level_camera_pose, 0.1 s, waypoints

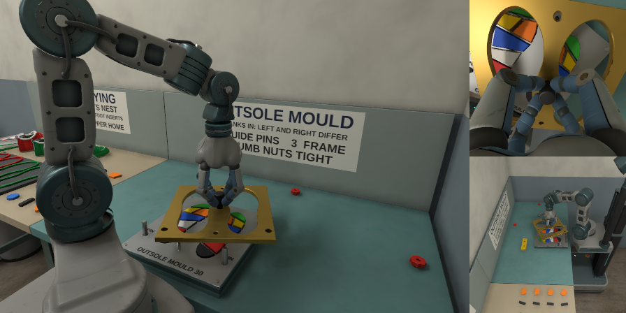R -35 328 610, 0 100 0, 78 0 -63, 19, tips 0 -20 154, 18 0 154, 0 18 154, -19 0 155. Base. Camera 450, 0 34 94, 100 0 0
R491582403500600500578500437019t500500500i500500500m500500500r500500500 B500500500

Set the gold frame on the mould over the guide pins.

R483581405500600500551500414004t500524485i464500473m499464472r539500469
